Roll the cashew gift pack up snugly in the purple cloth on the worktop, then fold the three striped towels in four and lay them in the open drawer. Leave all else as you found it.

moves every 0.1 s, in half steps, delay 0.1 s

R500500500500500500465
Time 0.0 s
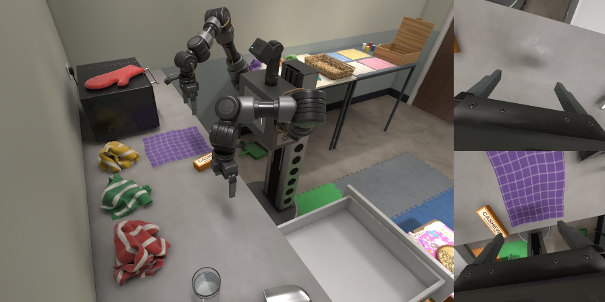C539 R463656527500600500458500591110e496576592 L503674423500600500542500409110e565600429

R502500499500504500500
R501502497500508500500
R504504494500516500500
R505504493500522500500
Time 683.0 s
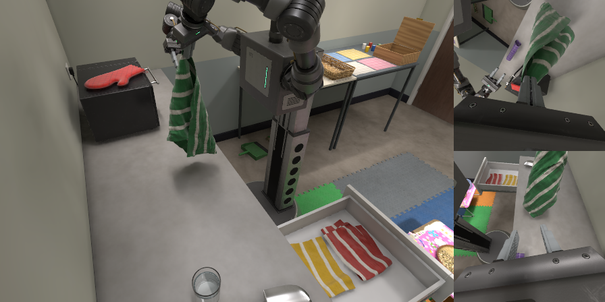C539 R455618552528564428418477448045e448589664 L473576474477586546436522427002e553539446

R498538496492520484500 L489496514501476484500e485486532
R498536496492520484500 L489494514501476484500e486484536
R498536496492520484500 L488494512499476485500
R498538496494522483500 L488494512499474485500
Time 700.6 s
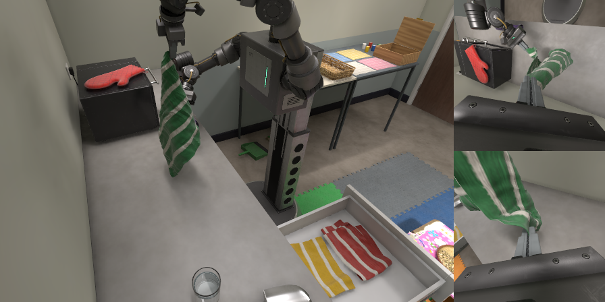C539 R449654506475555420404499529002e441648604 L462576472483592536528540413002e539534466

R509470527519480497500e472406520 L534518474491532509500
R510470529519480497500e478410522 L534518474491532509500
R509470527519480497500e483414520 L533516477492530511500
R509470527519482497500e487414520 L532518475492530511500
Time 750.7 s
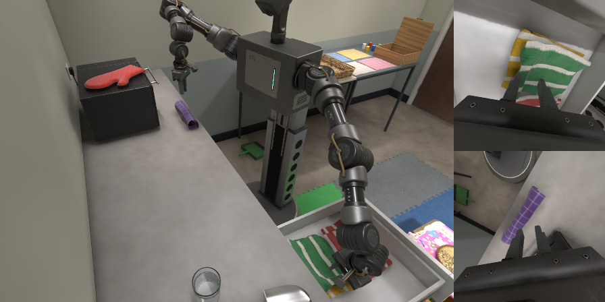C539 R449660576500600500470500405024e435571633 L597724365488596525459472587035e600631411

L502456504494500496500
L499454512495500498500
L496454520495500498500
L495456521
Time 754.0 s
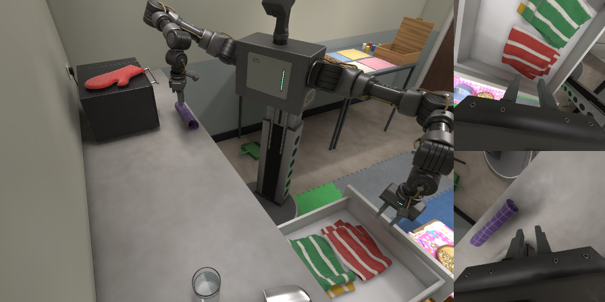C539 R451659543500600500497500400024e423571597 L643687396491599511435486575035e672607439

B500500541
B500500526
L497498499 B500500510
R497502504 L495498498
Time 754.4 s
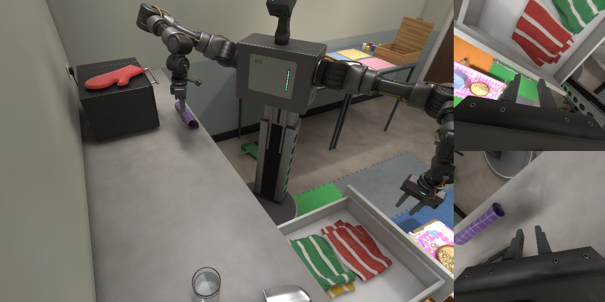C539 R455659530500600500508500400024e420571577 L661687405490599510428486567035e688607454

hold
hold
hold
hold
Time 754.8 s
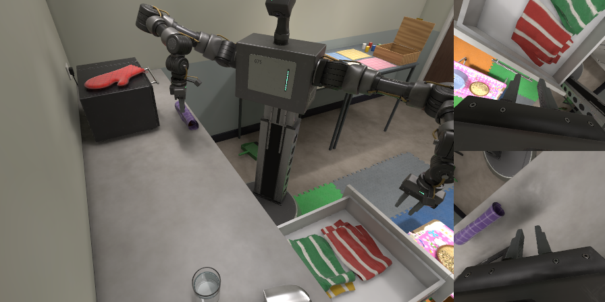C539 R454660530500600500508500400024e420571578 L660687405490599509428486568035e688607453

L499502503500504500500
L494504505497510499500
L488506508497518499500
L486508512497524499500
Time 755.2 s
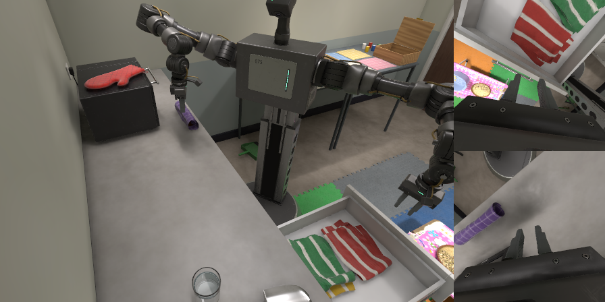C539 R454660530500600500508500400024e420571578 L659688406491599509431487571035e688607454

L483512515497530499500
L481514516495534498500
L479514517495538498500
L478514518495538498500
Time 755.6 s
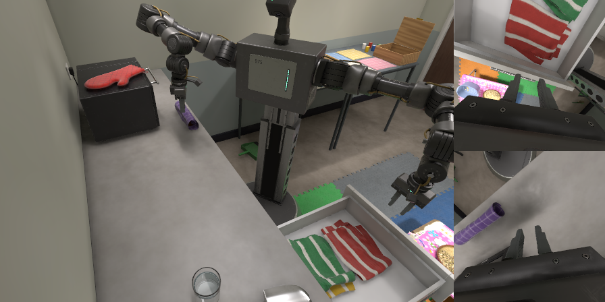C539 R454660530500600500508500400024e420571578 L656690408494599508447490584035e688607454

L478516518495538498500
L478516518495538498500
L478514518495538498500
L478514518496538500500
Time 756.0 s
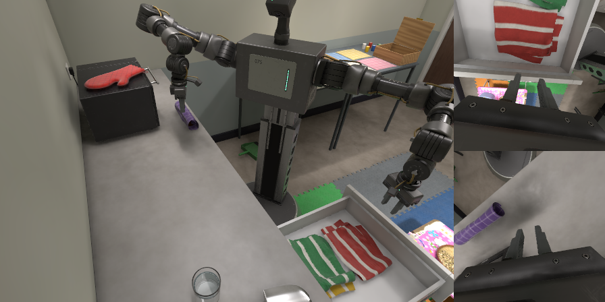C539 R454660530500600500508500400024e420571578 L651693412497600506471494596035e689608454

L479514517496538500500e498496501
L479516517495538498500
L477514516495538498500
L476516519495538498500
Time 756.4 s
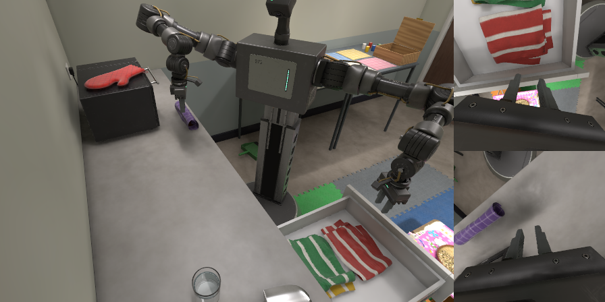C539 R454660530500600500508500400024e420571578 L647696415499600502498498600035e688608454

L476516519496538500500
L477518520497538499500
L475522521500538500500
L473524522500538500500
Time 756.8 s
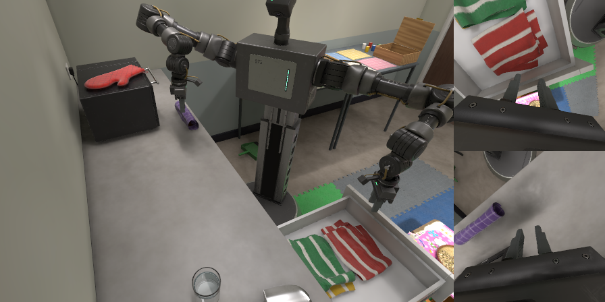C539 R454660530500600500508500400024e420571578 L642700419500600500524500597035e687608453

L471524523500538500500
L471524523500538500500
L471524523501538502500
L471524523501538502500e488514486
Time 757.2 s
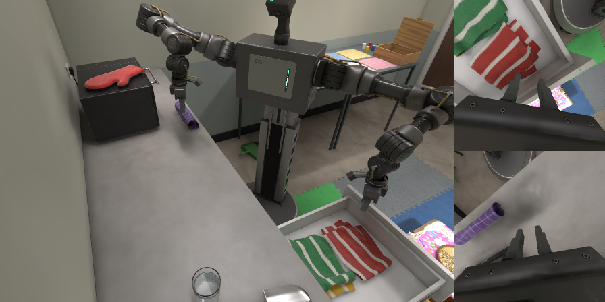C539 R454660530500600500508500400024e420571578 L637705424501600500549500587035e685609450

L471524523500538500500e486514485
L471524523500538500500e485514483
L473528522500538500500e480508483
L475534521500536500500e479510484
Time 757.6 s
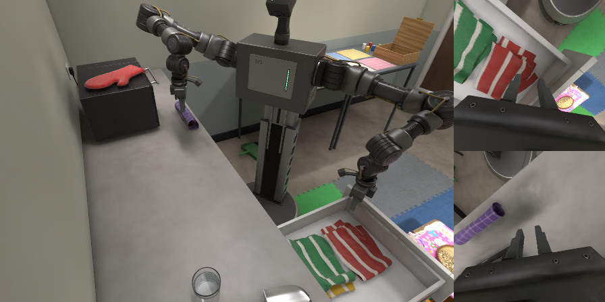C539 R454660530500600500508500400024e420571578 L631710428500600500570500572035e681611447

L483550515500530500500
L491562509501522502500
L497564504501516502500
L499556503498510501500e490530494
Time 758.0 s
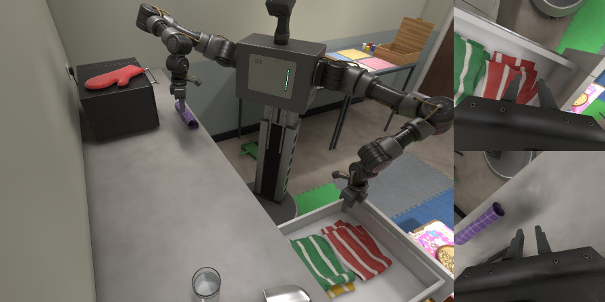C539 R454660530500600500508500400024e420571578 L628718431500600500582499558035e677615443

L501542502498508501500e489528496
L501528502500506500500e495520498
L500514500
hold
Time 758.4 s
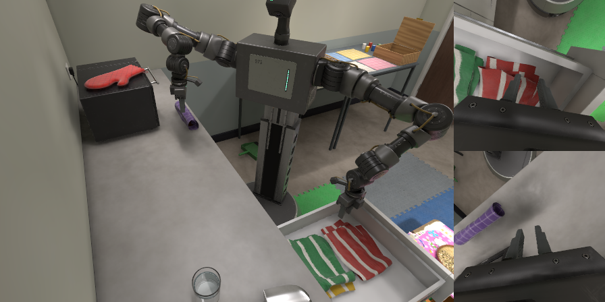C539 R454660530500600500508500400024e420571578 L628728431500600500585500552035e675620442

hold
hold
L498504501
L496508500
L496516500
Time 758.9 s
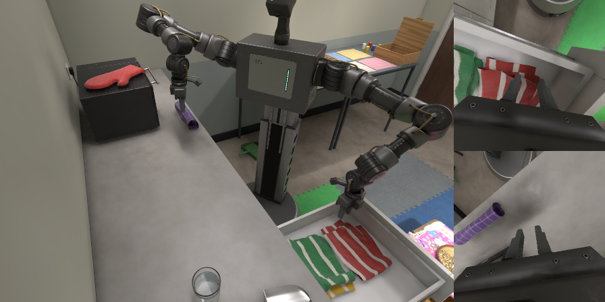C539 R454660530500600500508500400024e420571578 L627729431500600500585500552035e674620442

L495520498
L493526499
L491530500
L491532500
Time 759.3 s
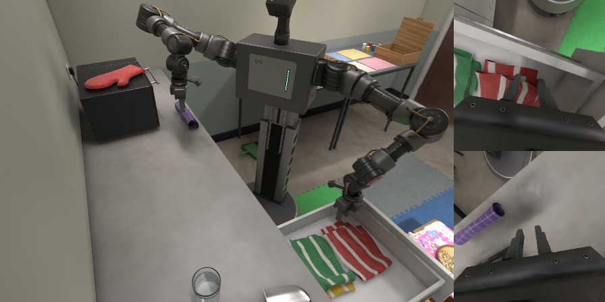C539 R454660530500600500508500400024e420571578 L626733431500600500585500552035e672622440

L494532501
L496530500
L500526500
L500520500
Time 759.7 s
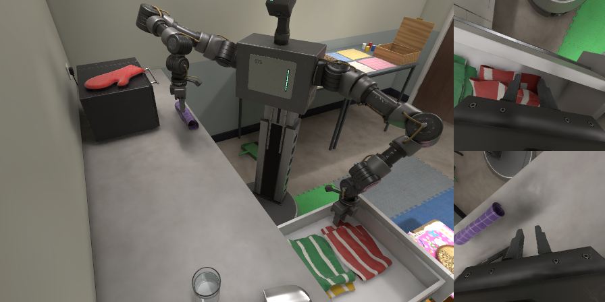C539 R454660530500600500508500400024e420571578 L625740431500600500585500552035e669626438

L500512500
L500506500
hold
L500500500
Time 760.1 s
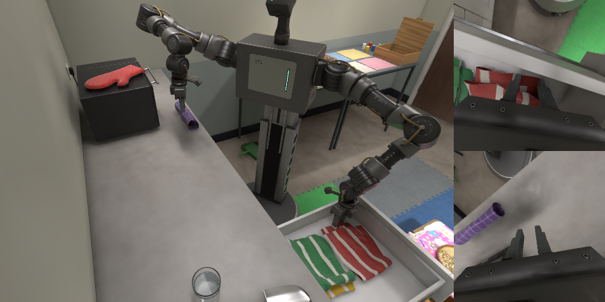C539 R454660530500600500508500400024e420571578 L625742431500600500585500552035e668628438

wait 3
L500502500
L500504500
L500504500
L500504500
hold
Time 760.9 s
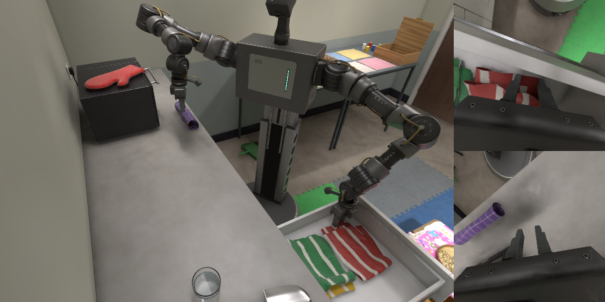C539 R454660530500600500508500400024e420571578 L625742431500600500585500552035e667628438

hold
hold
L500504500500500500492
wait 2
L501504502500500500492
hold
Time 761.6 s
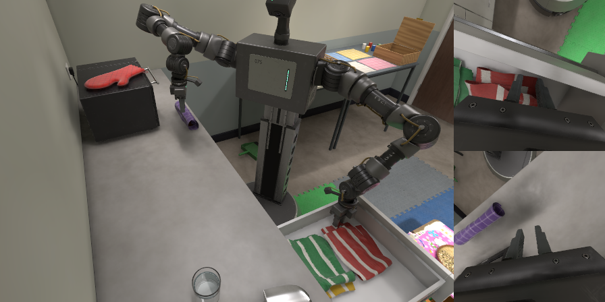C539 R454660530500600500508500400024e420571578 L625742431500600500585500552027e668628438

L503504501502500499492
hold
L500504500500500500494
hold
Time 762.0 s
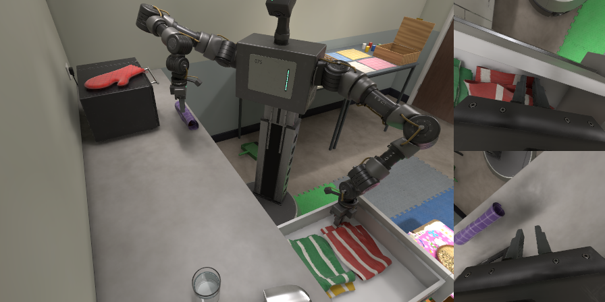C539 R454660530500600500508500400024e420571578 L625742431500600500585500552014e667628438

hold
hold
L500504500502500499496
hold
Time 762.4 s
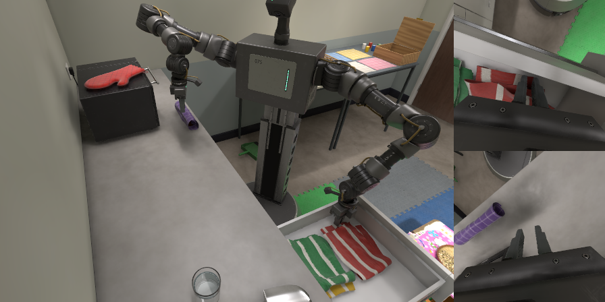C539 R454660530500600500508500400024e420571578 L625742431500600499585500552011e668628438

hold
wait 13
L503502501
L503500501
L500496500
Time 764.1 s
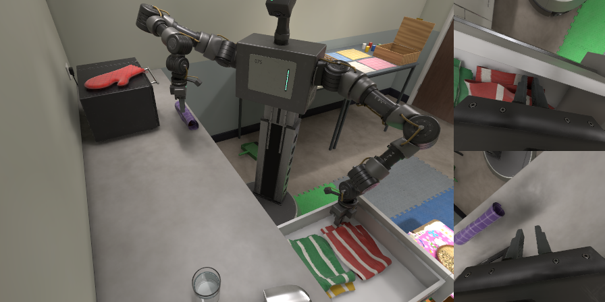C539 R454660530500600500508500400024e420571578 L625742431500600500585500552011e667628438

L500490500
L500484500
L500482500500498500500
L500480500
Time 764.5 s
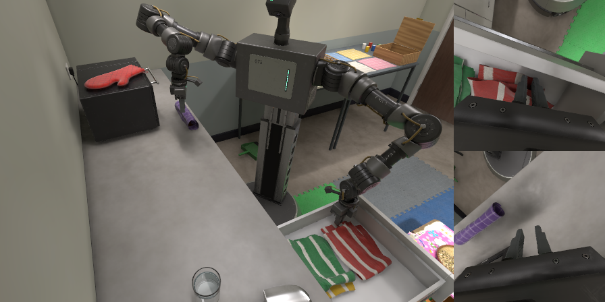C539 R454660530500600500508500400024e420571578 L625740431500600500585500552011e668627438

L500480500
L500482500
L501486502501498502500
L501490502
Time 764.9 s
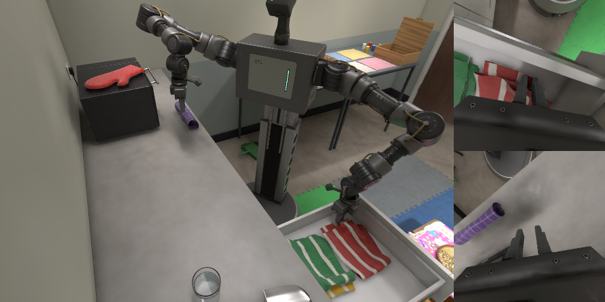C539 R454660530500600500508500400024e420571578 L625736431500600500585500553011e669625439

L500492500
hold
hold
hold
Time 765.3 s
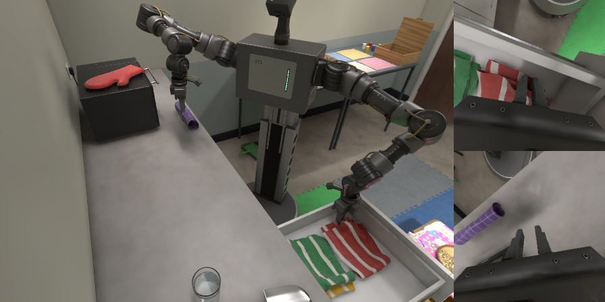C539 R454660530500600500508500400024e420571578 L625735431499600500584500554011e671624440

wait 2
L501494502
L501488502
L500480500
L503474501
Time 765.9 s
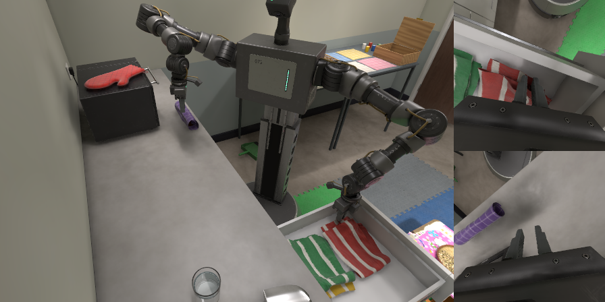C539 R454660530500600500508500400024e420571578 L625734431499600500584500554011e671624440

L503464501
L503458501
L503456501
L503456501
